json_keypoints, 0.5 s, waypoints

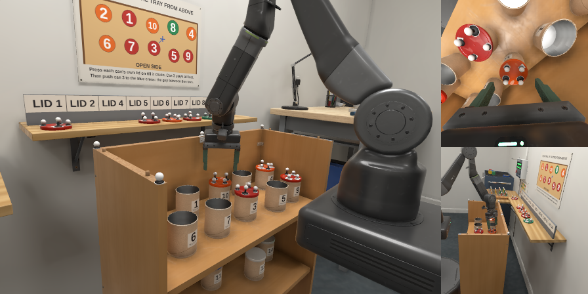R 514 -13 139, 13 -12 -98, 68 73 0, 88. Base. Camera -38 589 390, 66 -72 -22, -73 -68 4
{"arm": {"points": [498.8, 1.4, 256.8, 477.5, -52.3, 138.6, 550.7, 26.7, 138.6]}, "base": [0.0, 0.0, 0.000]}

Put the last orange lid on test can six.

{"arm": {"points": [529.2, 8.2, 395.7, 505.2, -44.0, 277.4, 578.6, 35.0, 276.7]}, "base": [0.0, 0.2, 0.000]}
